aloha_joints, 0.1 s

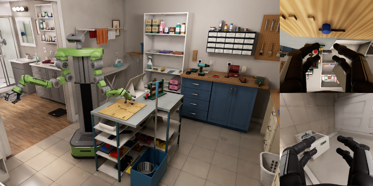R joints 38 -15 83 52 26 -88 26, 546 -554 193, 56 -43 -71, 56 -43 71, 53, tips 19 -34 146, 18 35 146, -18 35 146, -18 -34 146. L joints 43 5 32 72 58 151 111, 223 604 83, -72 40 -57, -49 -87 0, 32, tips 18 24 146, 18 -24 146, -18 -24 146, -18 24 146. Torso joints 681. Base. Camera 2200 646 896, -94 2 -35, 2 100 1
[0.758, 0.079, 0.557, 1.254, 1.006, 2.643, 1.940, 0.26, 0.018, 0.024, 0.146, 0.018, -0.024, 0.146, -0.018, -0.024, 0.146, -0.018, 0.024, 0.146, 0.657, -0.269, 1.443, 0.909, 0.456, -1.539, 0.446, 0.42, 0.019, -0.034, 0.146, 0.018, 0.035, 0.146, -0.018, 0.035, 0.146, -0.018, -0.034, 0.146, 0.681, 0.000, 0.000, 0.000]

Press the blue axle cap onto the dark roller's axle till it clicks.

[0.758, 0.083, 0.551, 1.251, 1.008, 2.639, 1.946, 0.26, 0.018, 0.024, 0.146, 0.018, -0.024, 0.146, -0.018, -0.025, 0.146, -0.018, 0.025, 0.146, 0.656, -0.267, 1.442, 0.907, 0.455, -1.539, 0.447, 0.42, 0.019, -0.034, 0.146, 0.018, 0.035, 0.146, -0.018, 0.035, 0.146, -0.018, -0.034, 0.146, 0.681, 0.000, 0.000, 0.000]
